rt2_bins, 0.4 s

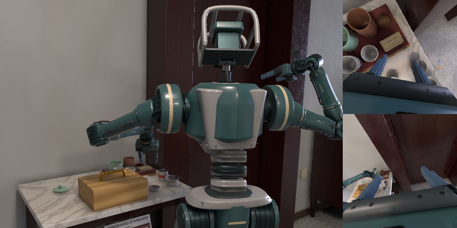R 293 -322 537, 82 46 -35, 45 -89 -10, 110. L 506 220 100, 40 -13 -91, -32 -95 0, 66. Base. Camera -1120 431 582, 97 -19 -14, -19 -98 2

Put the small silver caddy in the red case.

0 128 128 128 128 128 128 0 105 83 121 128 128 121 101 128 128 128
